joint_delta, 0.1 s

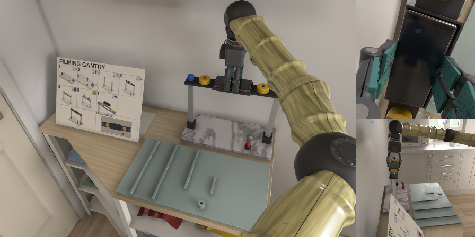R joints 98 16 95 63 90 93 122, 948 2 274, 11 4 -99, -96 -26 -12, 58. Torso joints 602. Camera 232 -277 765, 61 44 -66, 56 -83 -5

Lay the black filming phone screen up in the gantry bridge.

R499496500490508511490490
